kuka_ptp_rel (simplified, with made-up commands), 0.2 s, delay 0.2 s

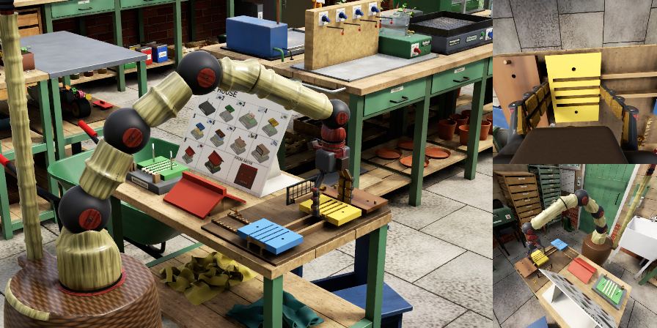R joints 18 32 14 72 1 62 70, 693 -214 48, 0 1 -100, -100 -2 0, 106. Torso joints 56. Base. Camera -760 -1544 952, 60 71 -37, 76 -65 -1

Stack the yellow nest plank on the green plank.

GRIP(89.6)
